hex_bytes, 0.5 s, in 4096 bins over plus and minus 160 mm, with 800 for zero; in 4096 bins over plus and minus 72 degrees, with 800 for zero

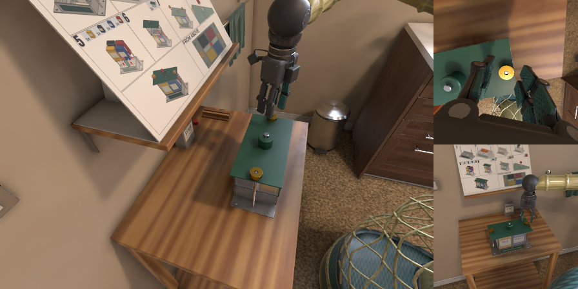R 135 377 520, -4 100 0, 74 3 68, 45. Camera 581, -5 71 70, 100 7 0

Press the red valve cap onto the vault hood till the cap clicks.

AFB79387186CA4473C981
